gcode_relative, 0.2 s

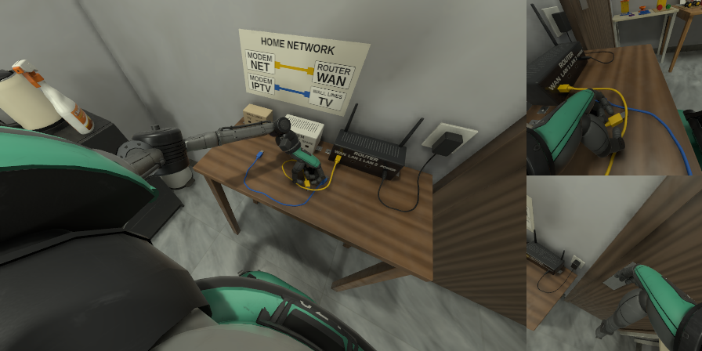R 457 -381 518, 0 1 -100, 100 0 0, 96, tips 15 -12 123, 21 106 124, 4 106 125, -13 107 122, -28 104 102. L 469 88 0, -41 -18 -89, -41 91 0, 14, tips 17 -26 107, 17 -67 108, 6 -44 74, -10 -41 66, -21 -39 60. Base. Head 29 48. Camera 108 38 520, 51 32 -80, 48 -88 -4

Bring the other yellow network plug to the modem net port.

T2 G91 G1 X0.8 Y-0.9 Z-0.3 A0.1 B0.1 C2.5 S16.6
T2 M100 (thumb) -0.1 0.7 -1.0
